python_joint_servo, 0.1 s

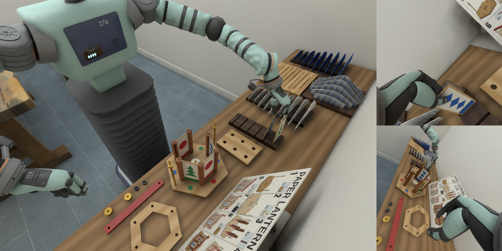R joints 68 92 -72 107 128 -51 -15, 460 -317 291, 0 0 -100, 64 77 0, 16, tips 13 20 104, 13 60 105, 5 36 62. L joints 52 52 -47 65 72 -58 40, 630 358 154, -1 0 -100, -100 -2 1, 0, tips 12 -34 104, 17 -46 105, 3 -46 105. Torso joints 329. Base. Camera 785 -234 689, -51 44 -74, 70 71 -7
right.servo_j([1.183, 1.600, -1.250, 1.865, 2.227, -0.883, -0.268])
right.gripper.move(0.016)
right.move_thumb(0.013, 0.020, 0.104)
right.move_index(0.013, 0.060, 0.105)
right.move_middle(0.005, 0.036, 0.062)
left.servo_j([0.911, 0.906, -0.829, 1.127, 1.249, -1.018, 0.701])
left.gripper.move(0.000)
left.move_thumb(0.012, -0.034, 0.104)
left.move_index(0.017, -0.046, 0.105)
left.move_middle(0.003, -0.046, 0.105)
torso.move(0.329)
base.move(0.000, 0.000, 0.000)

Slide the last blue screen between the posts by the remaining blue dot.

right.move_thumb(0.013, 0.019, 0.105)
right.move_index(0.013, 0.060, 0.106)
left.servo_j([0.917, 0.916, -0.824, 1.138, 1.262, -1.036, 0.705])
left.move_thumb(0.013, -0.043, 0.101)
left.move_index(0.017, -0.040, 0.103)
left.move_middle(0.003, -0.043, 0.104)
